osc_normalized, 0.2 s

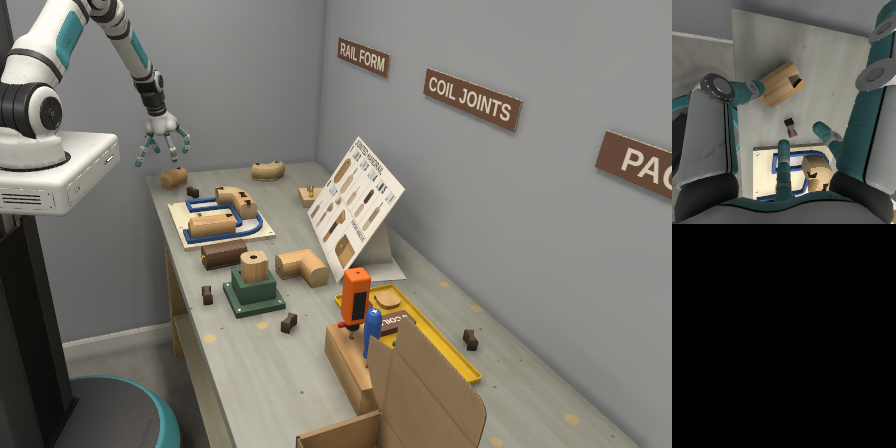R 172 629 914, 12 23 -97, 92 -40 2, 80, tips 0 -48 146, 113 -37 129, 28 39 146, -28 39 146, -112 -36 129. Base. Camera 639 -1047 1520, 6 89 -45, 100 -3 7

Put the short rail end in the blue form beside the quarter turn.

[-0.027, 0.050, -0.105, -0.037, 0.042, -0.165, -0.02, 0.000, 0.000, 0.000, 0.000, 0.000, 0.000, 0.000, 0.000, 0.000, 0.000, 0.000, 0.000, 0.000, 0.000, 0.000, 0.000, 0.000, 0.000]
